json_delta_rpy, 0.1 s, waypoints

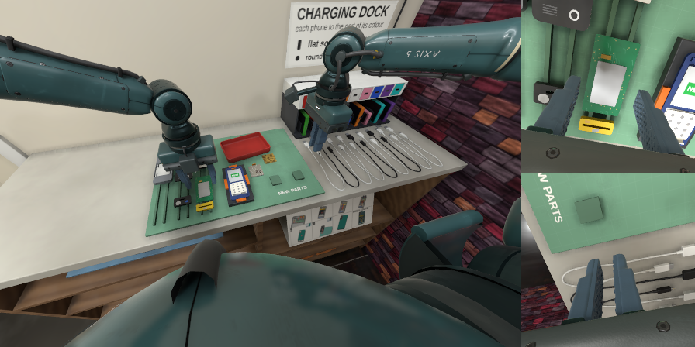R 425 -259 107, 1 0 -100, 100 1 1, 12. L 428 53 50, 0 -1 -100, 1 -100 1, 54. Base. Head -15 47. Camera 106 -21 395, 65 -18 -74, -26 -97 0

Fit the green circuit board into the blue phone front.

{"right": {"position": {"x": 0.6, "y": -0.2, "z": -0.3}}, "left": {"position": {"x": 1.5, "y": -0.4, "z": -20.0}, "rotation": {"roll": 0.0, "pitch": 0.0, "yaw": -0.1}}, "base": {"forward": -0.2, "left": -0.4, "turn_left": 0.0}, "head": {"pan": 0.6, "tilt": -0.2}}
